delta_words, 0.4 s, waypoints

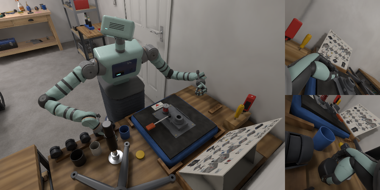R -225 806 543, 0 100 0, 95 0 -32, 48, tips 13 10 104, 18 70 105, 3 71 105. L 349 652 798, -78 8 -62, -63 -1 78, 0, tips 12 -35 104, 18 -42 105, 4 -41 105. Base. Camera 839, -2 64 77, 100 3 0

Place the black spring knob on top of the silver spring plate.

R right 1 up 51 tipaway 0 close 15t501521497i499486499m500492498 L right 0t501498499i499502499m499501500 B500500500
